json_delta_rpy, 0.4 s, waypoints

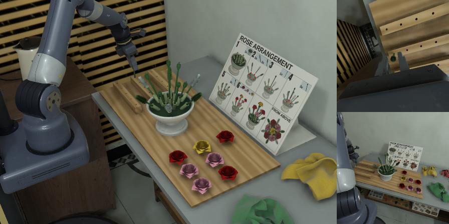R 515 307 927, 21 0 -98, 0 -100 0, 29. Base. Camera -77 -1223 1841, 35 73 -58, 88 -47 -6

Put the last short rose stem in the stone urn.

{"arm": {"position": {"x": -0.2, "y": 0.6, "z": -10.7}, "rotation": {"roll": -0.1, "pitch": 0.0, "yaw": 0.0}, "grip": 0.00}, "base": {"forward": 0.1, "left": 0.0, "turn_left": 0.0}}
